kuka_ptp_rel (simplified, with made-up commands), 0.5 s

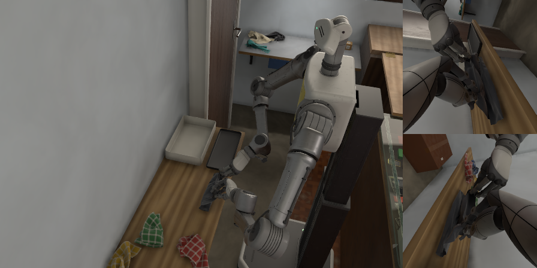R joints 38 29 -107 106 -41 -57 47, 400 56 83, 71 2 -71, 11 99 13, 0, tips 17 43 135, 27 53 135, 6 52 136, -11 51 132. L joints 13 63 -77 109 -77 -22 69, 401 190 84, 71 -2 -70, -12 98 -14, 0, tips 17 -43 135, 26 -55 135, 7 -54 136, -12 -51 132. Torso joints 906. Base. Camera 178 1222 1371, 21 -72 -66, -96 -29 1

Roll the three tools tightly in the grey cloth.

R: PTP_REL {A1 -3.60, A2 -2.37, A3 -1.61, A4 -7.49, A5 -9.20, A6 -0.63, A7 4.09}
L: PTP_REL {A1 -2.06, A2 -3.03, A3 -0.34, A4 -6.04, A5 -14.21, A6 -3.63, A7 9.00}
